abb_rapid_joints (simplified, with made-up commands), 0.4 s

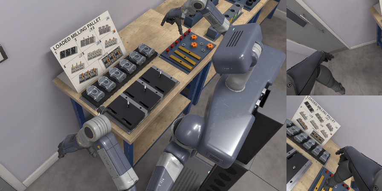R joints 70 79 -49 101 70 -98 19, 472 -361 296, 0 0 -100, 100 0 0, 72, tips 15 -12 123, 15 105 124, 6 44 75, -10 40 66, -21 39 60. L joints 87 87 -60 107 72 -97 31, 403 438 272, -13 7 -99, -93 -35 10, 96, tips 15 12 123, 21 -106 124, 4 -106 125, -13 -107 122, -28 -104 102. Torso joints 614. Base. Camera -4 662 1215, 31 -50 -81, -83 -56 3
T_ROB_R: MoveAbsJ [70.0,79.0,-48.7,101.4,70.4,-97.8,18.8], v10, fine, tool0;
T_ROB_R: g_MoveTo 71.9;
T_ROB_R: Set_thumb [15.1,-12.3,123.0];
T_ROB_R: Set_index [15.0,105.4,123.6];
T_ROB_R: Set_middle [6.3,43.8,74.8];
T_ROB_R: Set_ring [-10.2,40.1,66.2];
T_ROB_R: Set_little [-21.3,38.6,60.3];
T_ROB_L: MoveAbsJ [86.8,86.8,-60.0,106.7,71.8,-97.5,30.7], v10, fine, tool0;
T_ROB_L: g_MoveTo 96.0;
T_ROB_L: Set_thumb [15.1,12.0,123.1];
T_ROB_L: Set_index [21.1,-105.7,124.2];
T_ROB_L: Set_middle [4.0,-106.2,125.3];
T_ROB_L: Set_ring [-12.5,-106.9,121.5];
T_ROB_L: Set_little [-28.1,-104.4,102.2];
Set_torso [614.5];
Set_base [0.0,0.0,0.0];

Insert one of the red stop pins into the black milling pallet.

T_ROB_R: MoveAbsJ [71.0,74.9,-52.3,101.6,64.1,-95.2,20.8], v100, fine, tool0;
T_ROB_R: g_MoveTo 48.5;
T_ROB_R: Set_thumb [15.1,3.4,124.8];
T_ROB_R: Set_index [14.9,86.8,125.7];
T_ROB_R: Set_middle [6.3,43.8,74.6];
T_ROB_R: Set_ring [-10.5,40.0,67.0];
T_ROB_R: Set_little [-20.8,38.7,60.7];
Set_base [0.1,0.1,0.0];
